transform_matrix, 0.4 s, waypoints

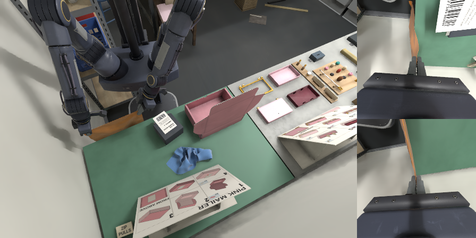R 436 -275 948, 8 -25 -97, 98 18 3, 2. L 371 -21 946, 17 -55 -82, 97 25 3, 2. Base. Camera 857 116 1754, -45 6 -89, 19 98 -3
right matrix: -0.171 0.982 0.078 0.436 0.951 0.185 -0.248 -0.275 -0.258 0.032 -0.966 0.948; gripper: 0.002
left matrix: -0.185 0.969 0.167 0.371 0.798 0.247 -0.550 -0.021 -0.574 0.032 -0.818 0.946; gripper: 0.002
base: 0.000 0.000 0.000

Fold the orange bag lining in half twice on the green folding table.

right matrix: -0.193 0.962 0.193 0.521 0.947 0.234 -0.221 -0.254 -0.257 0.140 -0.956 0.942; gripper: 0.004
left matrix: -0.129 0.958 0.255 0.456 0.811 0.249 -0.529 0.001 -0.570 0.139 -0.810 0.939; gripper: 0.004
